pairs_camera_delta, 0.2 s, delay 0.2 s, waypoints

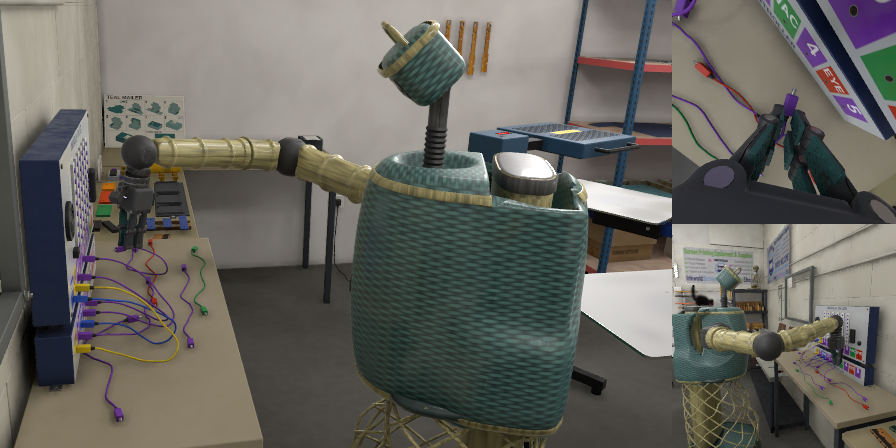R -526 43 1713, -17 95 25, -74 -29 60, 12. Base. Camera 694, 5 -95 -30

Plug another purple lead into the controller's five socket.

position x=-12 y=+26 z=+61 rotation rx=-4.4 ry=+27.1 rz=+7.2 grip=-12 | base forward=+0 left=+0 turn_left=+0.0
